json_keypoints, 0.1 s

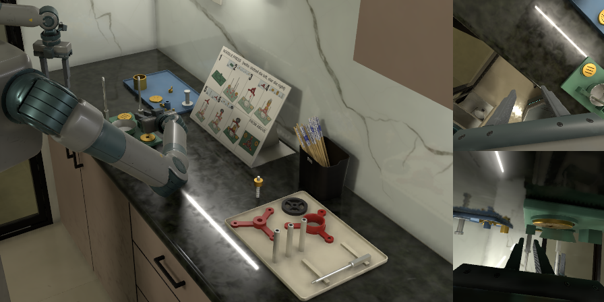R 704 132 64, 29 92 -26, -95 30 0, 25. L 577 441 139, 0 0 -100, 50 -87 0, 67. Base. Camera -674 -1359 1140, 67 53 -52, 63 -78 1
{"right": {"points": [669.3, 21.0, 94.8, 725.6, 124.8, 63.9, 682.5, 138.4, 63.9]}, "left": {"points": [576.9, 440.3, 259.1, 598.8, 403.2, 139.0, 555.5, 478.3, 139.2]}, "base": [0.0, 0.0, 0.000]}

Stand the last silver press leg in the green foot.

{"right": {"points": [661.4, -10.3, 115.6, 717.6, 92.9, 82.5, 674.4, 106.1, 81.0]}, "left": {"points": [576.9, 440.1, 259.2, 598.7, 403.0, 139.1, 555.5, 478.1, 139.4]}}
